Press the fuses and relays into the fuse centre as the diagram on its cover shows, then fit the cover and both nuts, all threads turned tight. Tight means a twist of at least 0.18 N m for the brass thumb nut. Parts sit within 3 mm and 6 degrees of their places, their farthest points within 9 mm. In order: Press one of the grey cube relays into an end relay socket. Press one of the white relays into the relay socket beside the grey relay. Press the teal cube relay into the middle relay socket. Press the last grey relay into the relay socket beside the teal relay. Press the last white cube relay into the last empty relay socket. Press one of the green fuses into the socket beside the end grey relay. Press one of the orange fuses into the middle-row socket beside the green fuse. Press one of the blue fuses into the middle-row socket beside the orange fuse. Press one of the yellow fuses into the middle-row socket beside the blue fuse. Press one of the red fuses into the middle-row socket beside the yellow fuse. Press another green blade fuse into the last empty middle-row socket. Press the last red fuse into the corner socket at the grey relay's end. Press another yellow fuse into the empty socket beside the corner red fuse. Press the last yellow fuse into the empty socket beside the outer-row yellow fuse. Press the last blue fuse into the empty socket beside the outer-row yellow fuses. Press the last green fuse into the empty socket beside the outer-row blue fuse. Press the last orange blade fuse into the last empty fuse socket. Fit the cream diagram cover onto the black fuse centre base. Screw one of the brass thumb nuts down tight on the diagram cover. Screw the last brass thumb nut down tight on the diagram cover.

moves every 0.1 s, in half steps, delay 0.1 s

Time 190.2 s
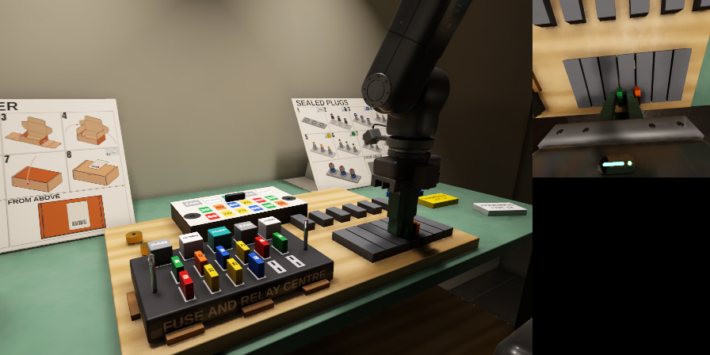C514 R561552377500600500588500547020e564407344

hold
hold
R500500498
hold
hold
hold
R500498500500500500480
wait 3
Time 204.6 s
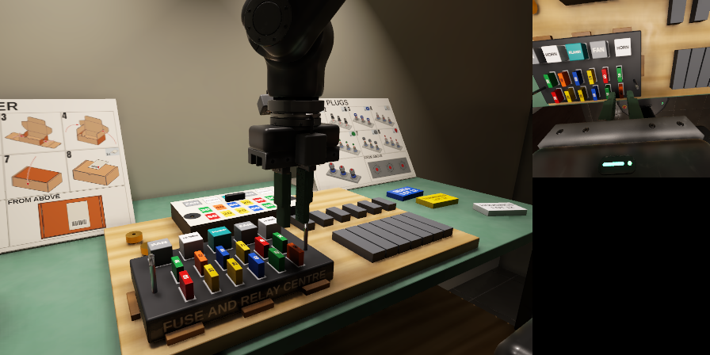C514 R512535352500600500588500548020e553403317

R462490593
R459500599
R461500597
R461500597500498500500
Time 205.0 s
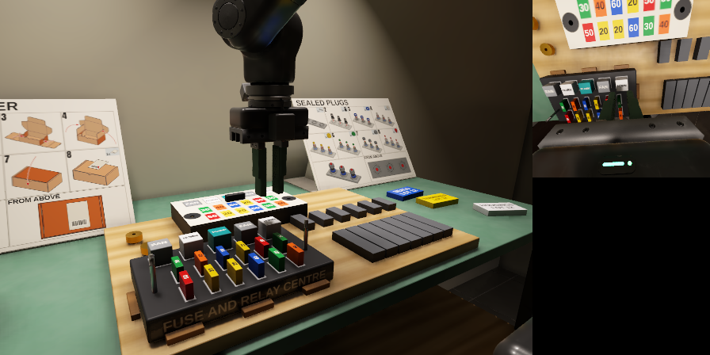C514 R504533372500600500588500548020e550406325

R461500597
R461500597
R460500595
R462502595
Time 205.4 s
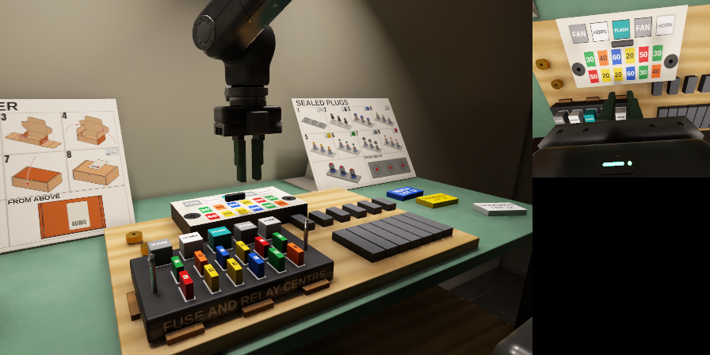C514 R495533394500600499588500548020e542414338

R467506584
R473510567
R483512542
R494514517
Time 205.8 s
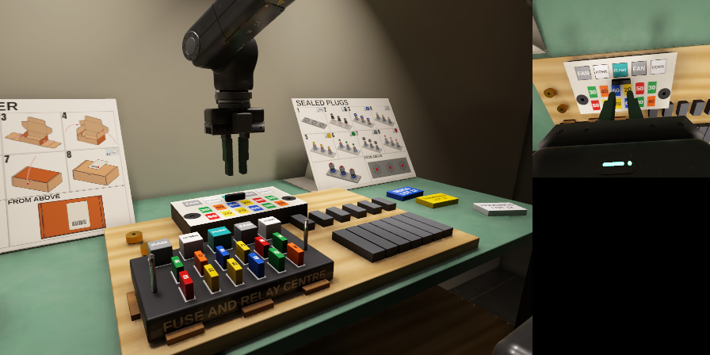C514 R488535410500600499588500548020e536424349

R500512502
R502504498
hold
hold
hold
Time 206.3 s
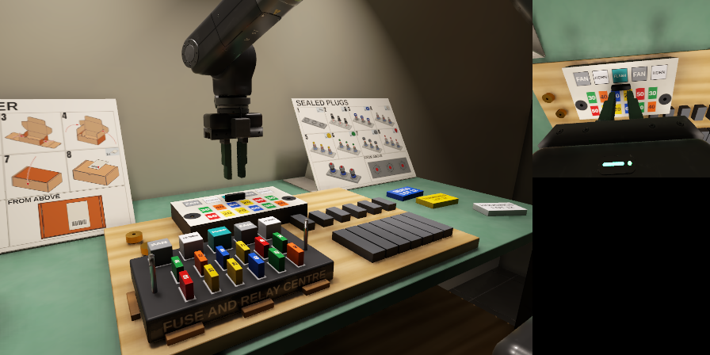C514 R488537412500600500588500548020e534426351

hold
hold
R502498498
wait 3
R502506498500500500534
R502514498
R502518498
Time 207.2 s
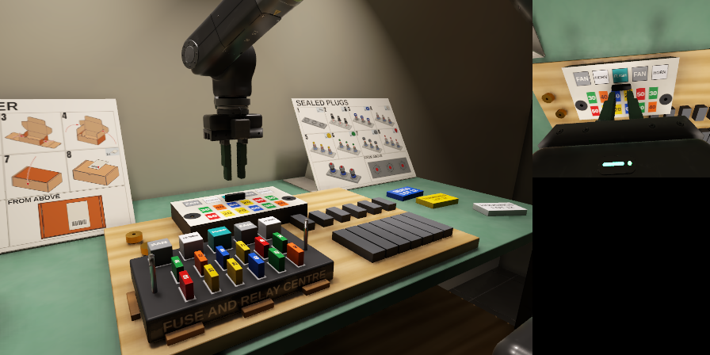C514 R488538411500600500588500548020e534426351

R504518498
R504518498
R502516500
R502516500
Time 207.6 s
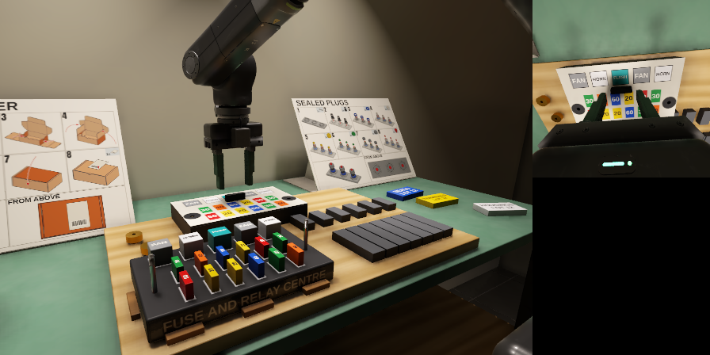C514 R488542411500600500588500548054e533428352

R502516500
R502518500
R502518500
R502516498
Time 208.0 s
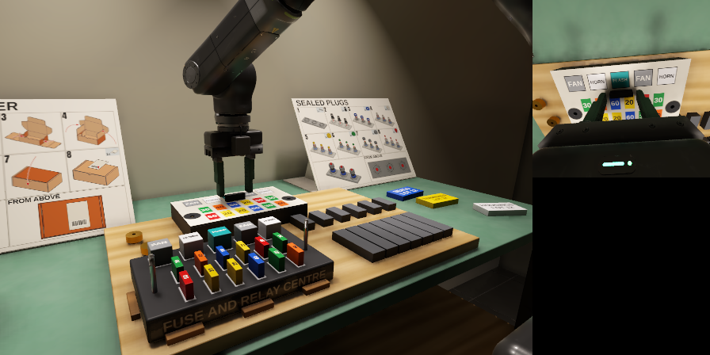C514 R488546411500600500588500548054e532430353

R502512498
R502506500
R502502500
hold
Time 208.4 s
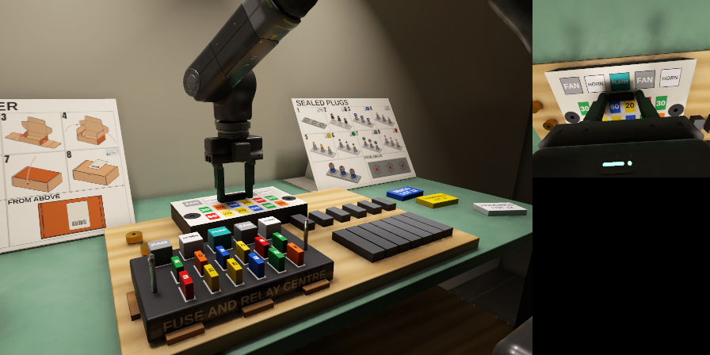C514 R488549411500600499588500548054e531431354

hold
R502498500500500500460
R502498500500500500460
R502498500500500500460
hold
R502498498502500500460
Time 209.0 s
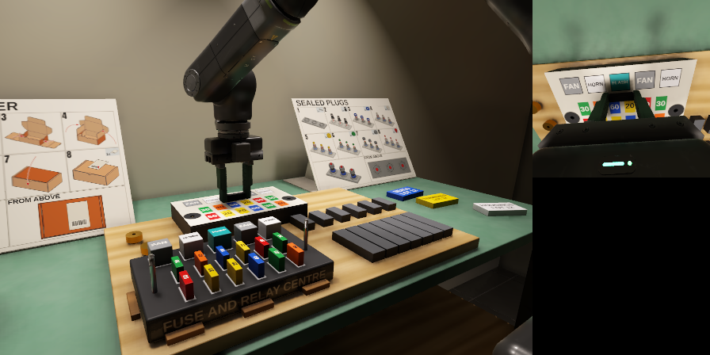C514 R488549411500600499588500548044e531432354

R502498498502500500490
R502494498500500500490
R502466498500500500490
R501434492
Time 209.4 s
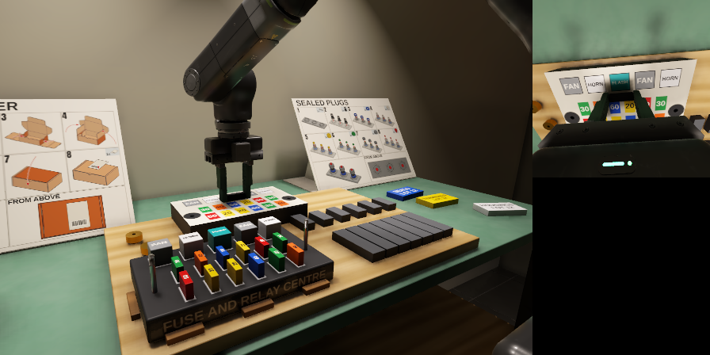C514 R488548411500600499588500548043e531431354

R502422468
R504428443
R505444423
R506458411
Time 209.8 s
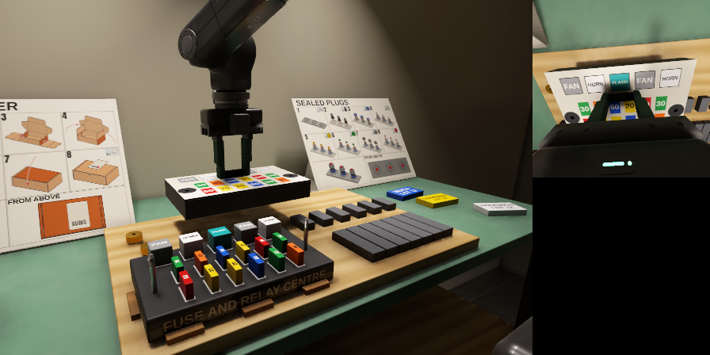C514 R488533403500600500588500548043e536422346

R506472407
R505480405
R505488403
R505490403
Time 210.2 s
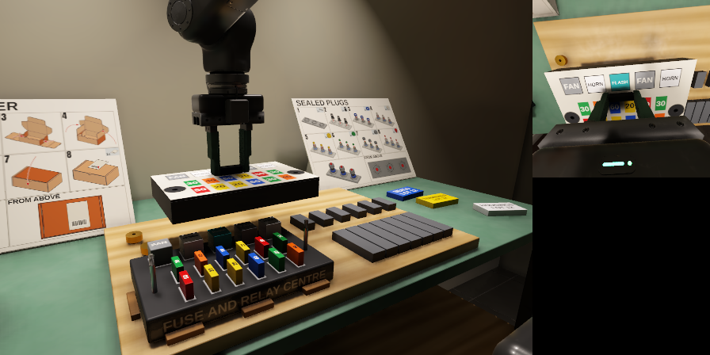C514 R488528382500600500588500548043e541413333

R505494403500502500500
R505496405
R507496419
R505496439
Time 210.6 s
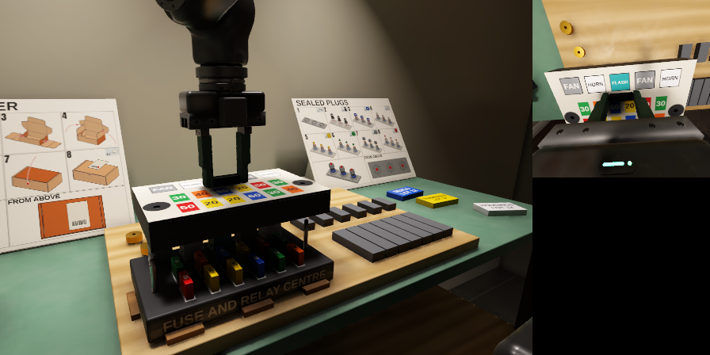C514 R489527362500600501588499547043e545408322

R504498463
R502498480
hold
hold
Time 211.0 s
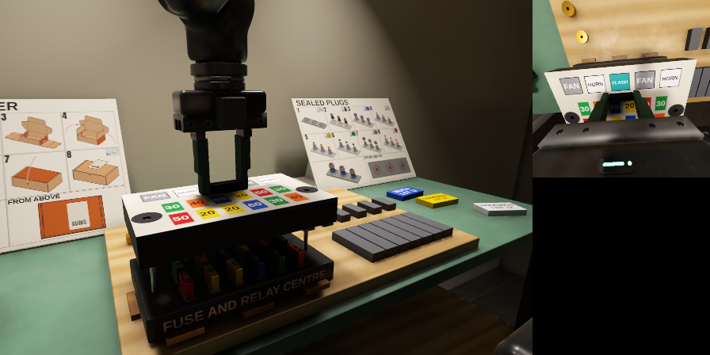C514 R489527354500600500588499547043e546406317

R504498500
hold
R502500500
R502520500
R504540498
R504544498
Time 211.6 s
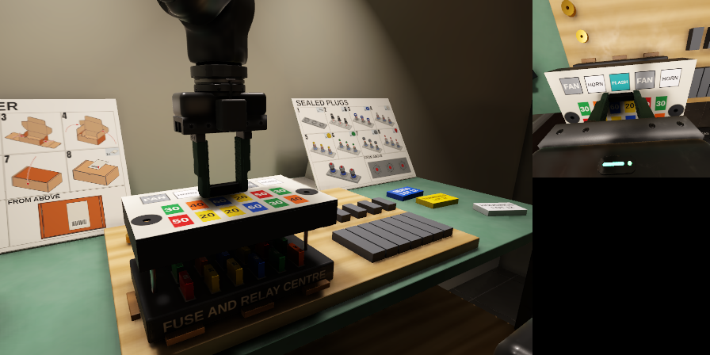C514 R489529354500600500588500547043e545406317

R502538500
R502528500
R504520500
R504518500
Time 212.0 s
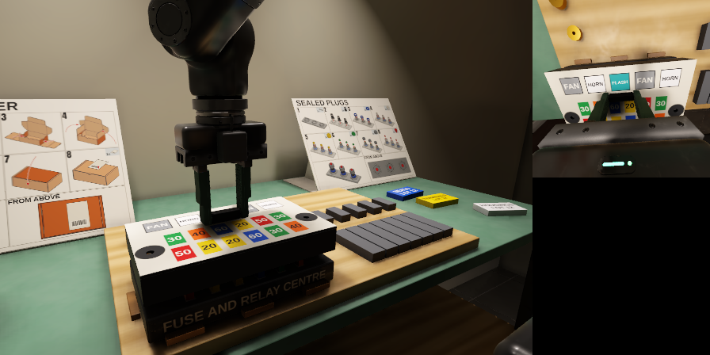C514 R489538354500600500588500547043e540410319

R502520500
R502512500
hold
hold
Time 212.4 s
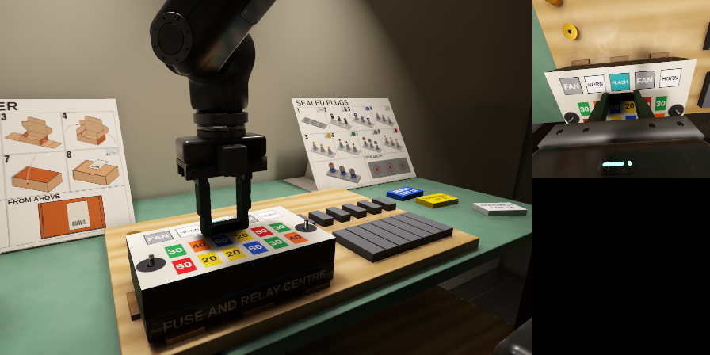C514 R489541354500600500588500548043e537411320

R504502500500500500511
hold
hold
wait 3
R502486500
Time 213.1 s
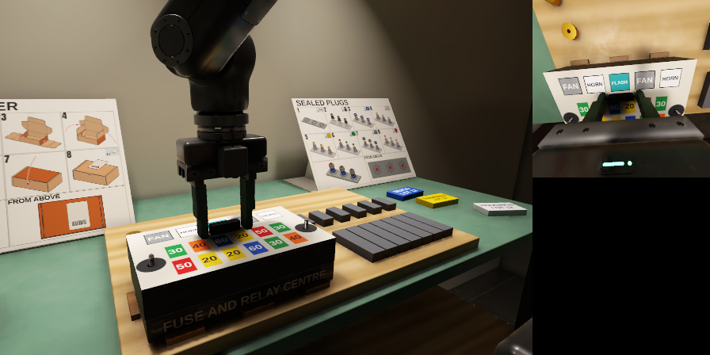C514 R489542354500600500588500548054e537412320

R500464500
R487460506500478500500
R466478516500436500500
R448494524500406500500
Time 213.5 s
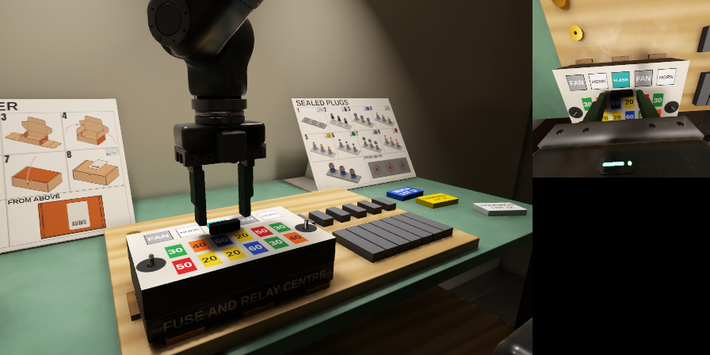C514 R488536355500600500585500553054e540410319

R445500526500398500500
R445502526500398500500
R445504526500398500500
R445506526500398500500
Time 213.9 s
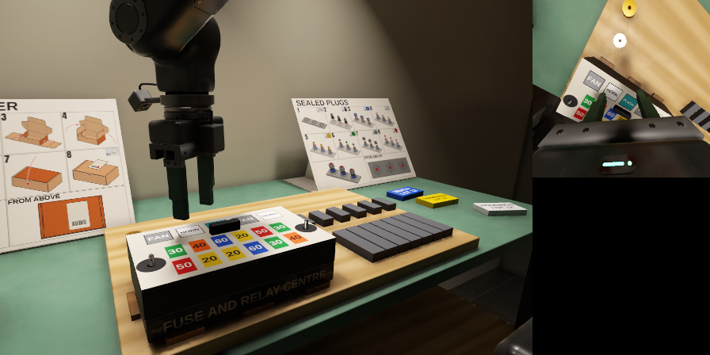C514 R476536360500600500528500596054e533415322

R447508526500398500500
R448512524500396502500
R448516524500396502500
R456528519500398500500
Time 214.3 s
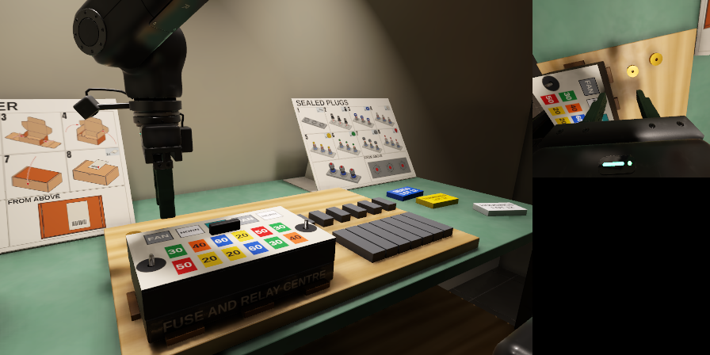C514 R464538366500600500453500588054e525422326

R467542514500398500500
R481542508500420502500
R494528505500460502500
R502514500
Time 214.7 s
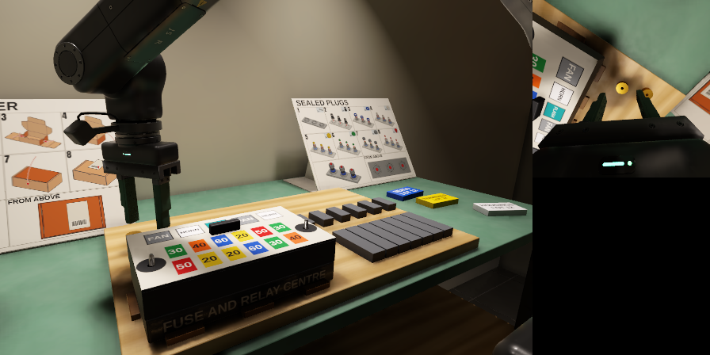C514 R456546369500600500407500537054e517431329

hold
hold
hold
R504526500500500500488
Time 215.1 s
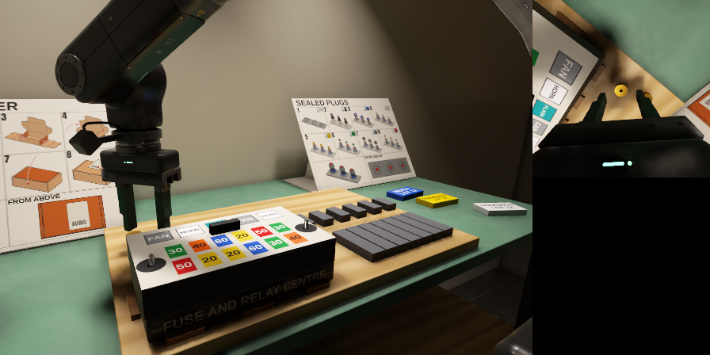C514 R456548370500600500406500533054e516432329

R504550500
R504546498
R502522498
hold
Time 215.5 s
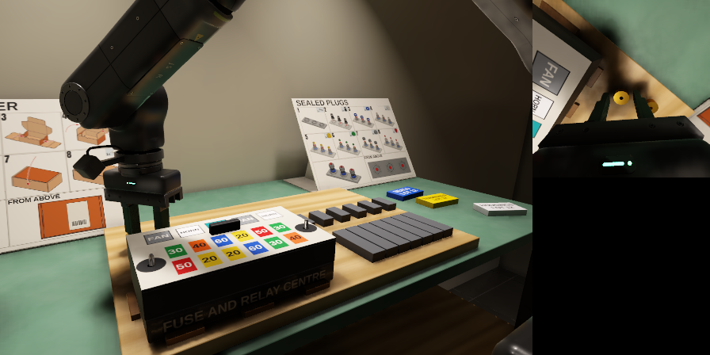C514 R456557369500600500406500533042e513436331

R502500500
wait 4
R502498500500500500460
R502498500500500500460
R502498500500500500460
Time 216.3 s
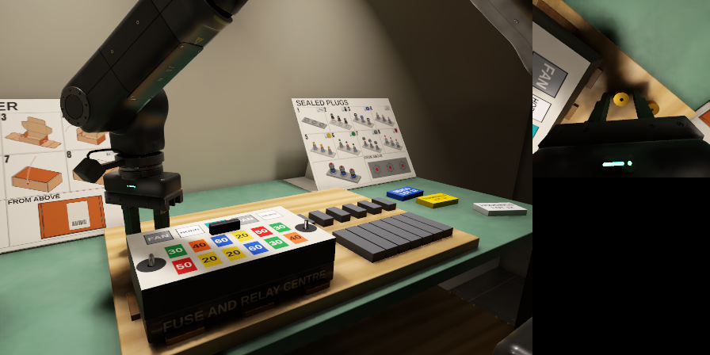C514 R456557369500600500406500533042e513436331

R502498500500500502464
hold
hold
R502482500
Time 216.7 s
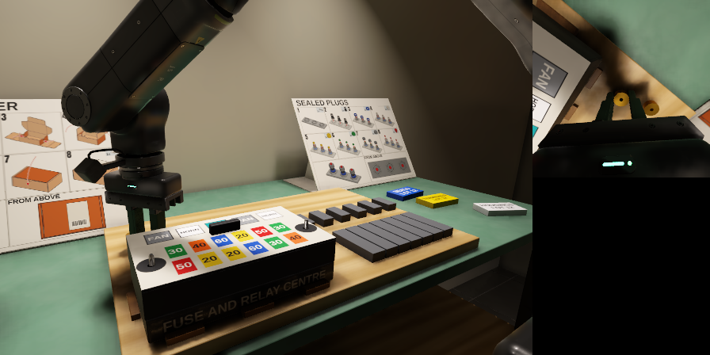C514 R456557369500600500406500533026e513436331

R504454498
R507430489500482500500
R513422472500448498500
R521428453500424498500
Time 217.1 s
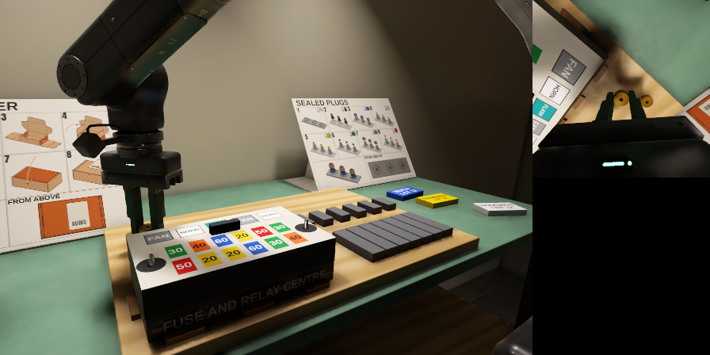C514 R457547368500600500403500523026e516431329

R529444436500416500500
R532460426500416500500
R535472420500416500500
R535482416498416500500
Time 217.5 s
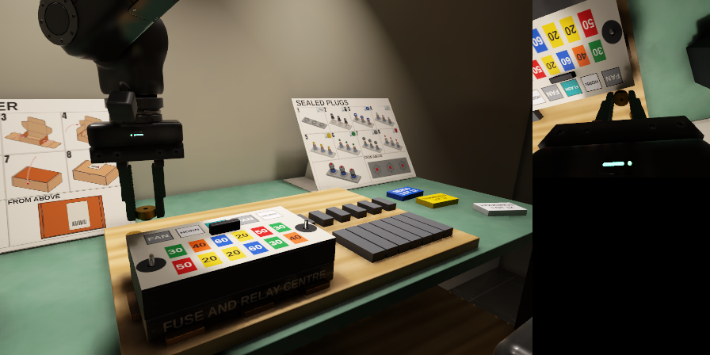C514 R462536354500600501408500461026e525420320

R537490415498416500500
R536496422500416500500
R529498434500416500500
R521500453500436500500
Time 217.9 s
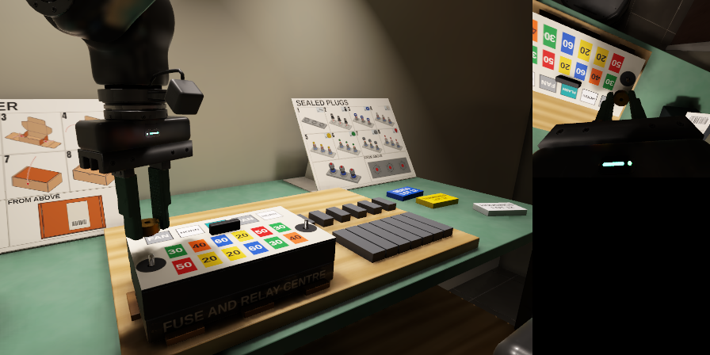C514 R469535336500600501449500414026e532414311

R511504477498470500500
R505504493498492500500
hold
hold
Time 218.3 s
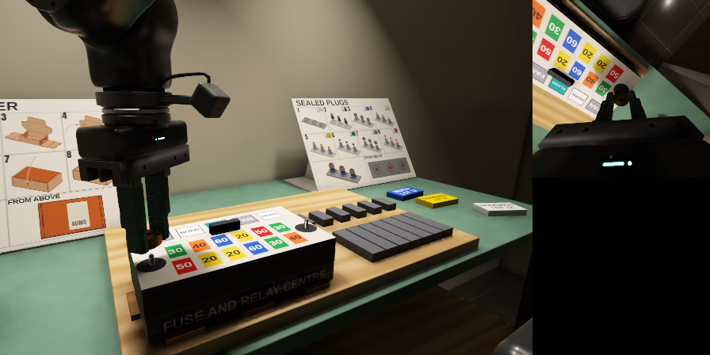C514 R471535332500600500469500405026e533412308

hold
R502510500
R502520500
R504524500
R504520500
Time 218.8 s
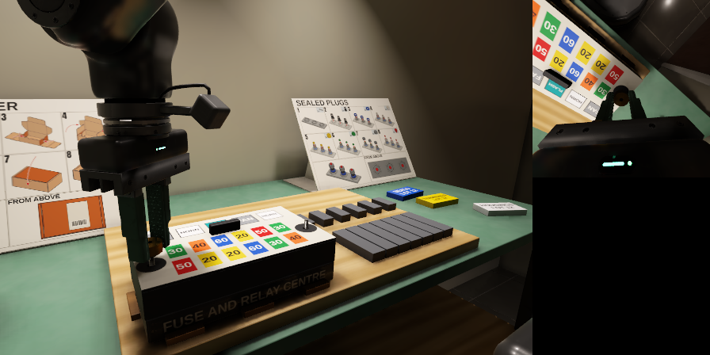C514 R471538332500600500468500405026e532413308

R502512500
hold
hold
R502504500500550500500
R502504500500600500500
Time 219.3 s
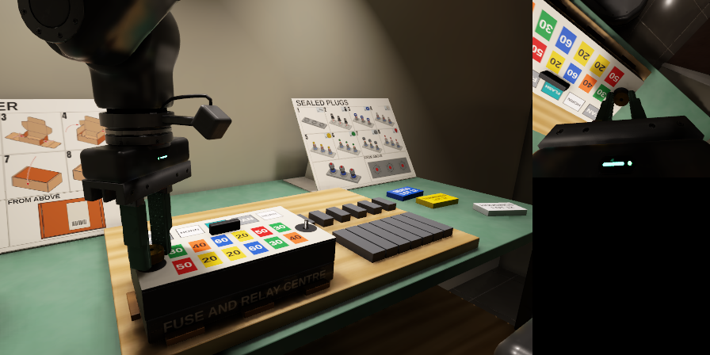C514 R471540332500600500468500405026e530414308

R500504500500618500500
R500504500500620500500
R500504500500622500500
R500504500500622500500
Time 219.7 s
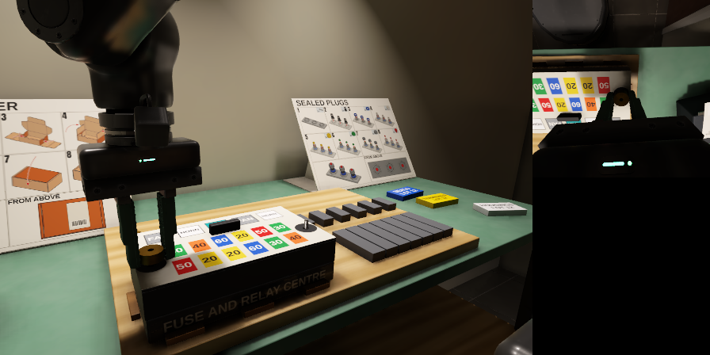C514 R471540332500600500410500456026e530414308

R500504500500622500500
R500504500500622500500
R500504500500622500500
R500504500500622500500
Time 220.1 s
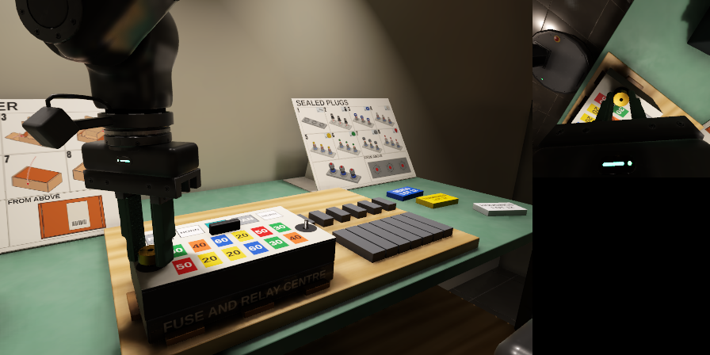C514 R471540332500600500410500544026e530414308

R500504500500622500500
R500504500500620500500
R502504500500620500500
R502504500500622500500
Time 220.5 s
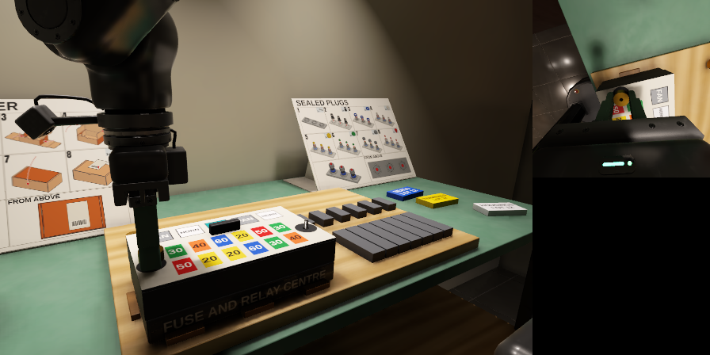C514 R471540332500600500478500597026e530414308

R502502500500622500500
R502502500500622500500
R502502500500622500500
R502502500500622500500
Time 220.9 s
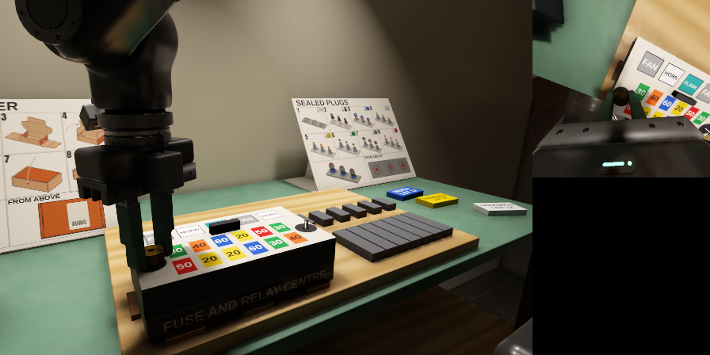C514 R471540332500600500562500578026e530414308

R502502500500622500500
R502502500500622500500
R502502500500622500500
R502502500500622500500
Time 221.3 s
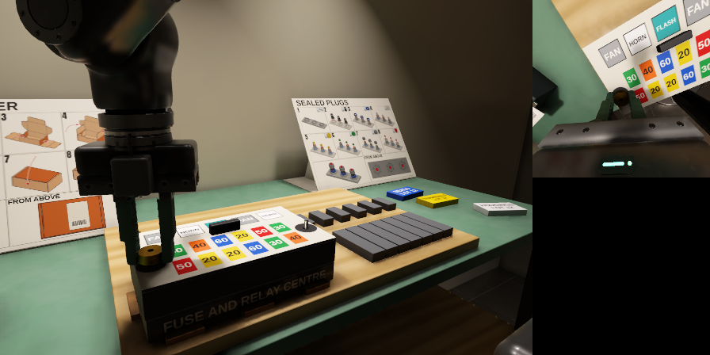C514 R471540332500600500600500500026e530414308

R502502500500622500500
R502502500500622500500
R502502500500622500500
R502502500500612500500
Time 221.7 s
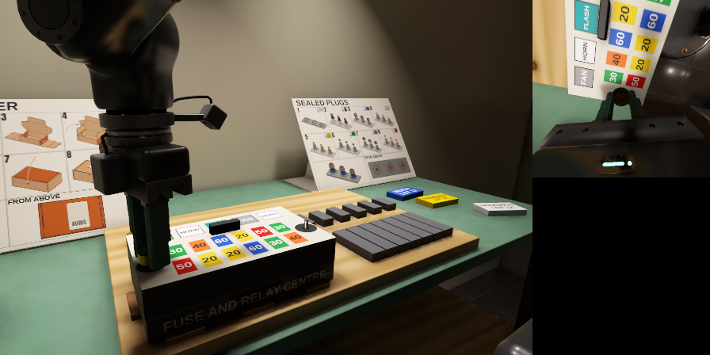C514 R471540332500600500562500422026e530414308

R502502500500572500500
hold
hold
hold
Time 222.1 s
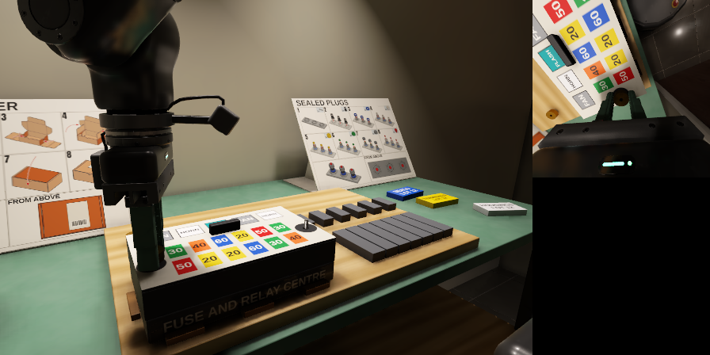C514 R471540332500600500514500401026e530414308

R502502500500502500510
R502502500500502500507
hold
hold
hold
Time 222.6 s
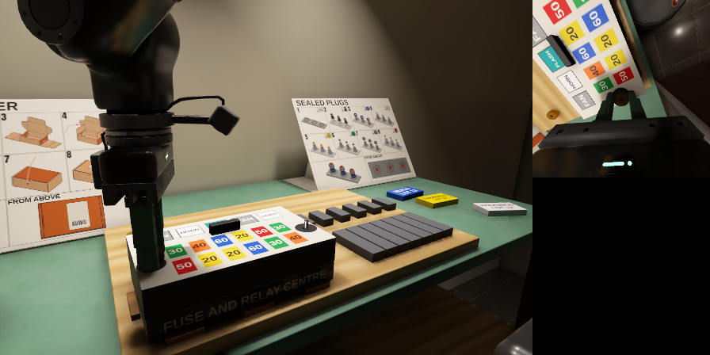C514 R471540332500600500513500401030e530414308

hold
R502498500500472500500
R500498500500426500500
R500498500500392500500
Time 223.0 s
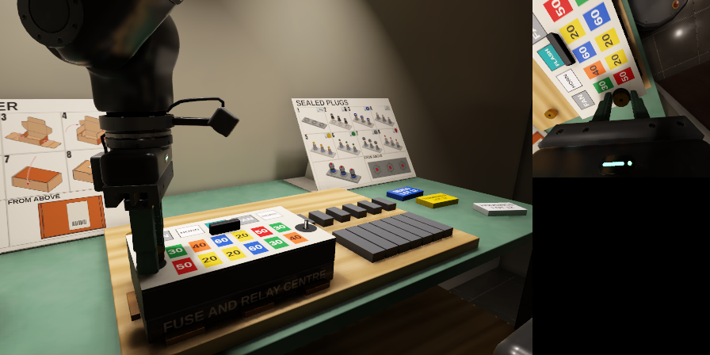C514 R471541332500600500521500402033e530415308

R502498500500382500500
R502498500500380500500
R502498500500380500500
R502498500500380500500
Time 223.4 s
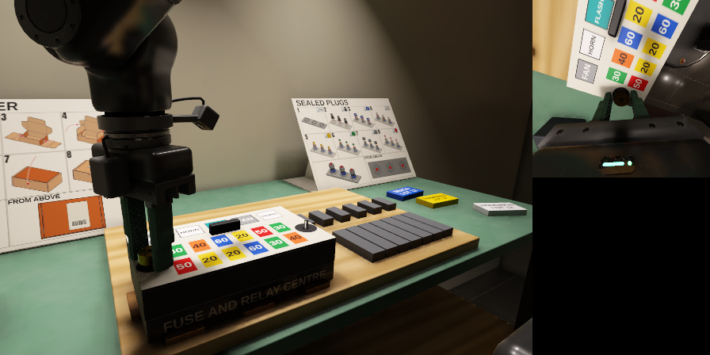C514 R471541332500600500587500450033e530415308

R502500500498380500500
R502500500498380500500
R502498500500380500500
R504498500500380500500
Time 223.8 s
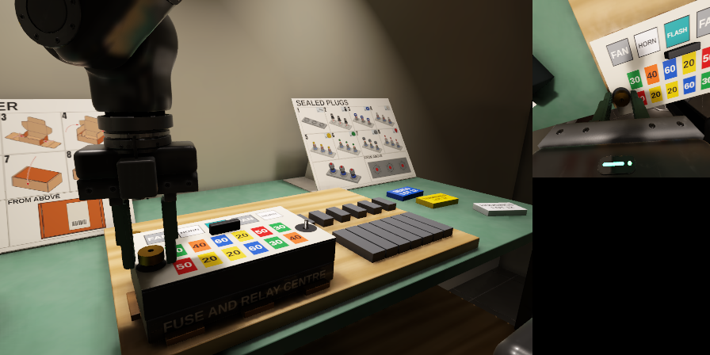C514 R471541332500600500593500537033e530415308

R504498500500380500500
R502500500500382500500
R502498500500382500500
R502498500500380500500
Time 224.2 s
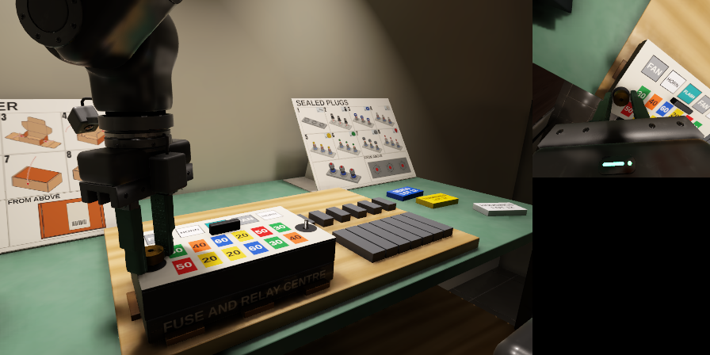C514 R471541332500600500530500595033e530415308

R502498500500380500500
R502500500500380500500
R502500500500380500500
R502498500500380500500
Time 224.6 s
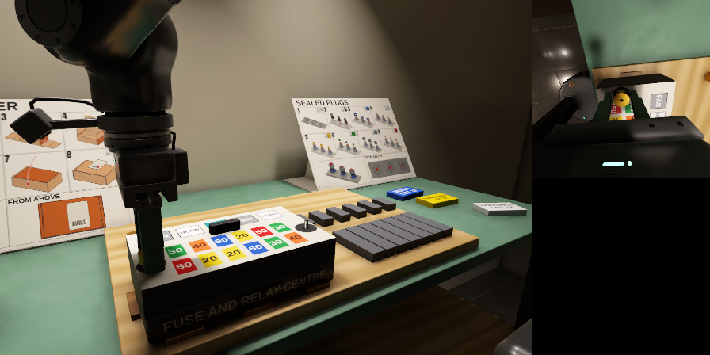C514 R471541332500600500435500576033e530415308

R502498500500380500500
R502498500500380500500
R502498502500380500500
R502498502500380500500
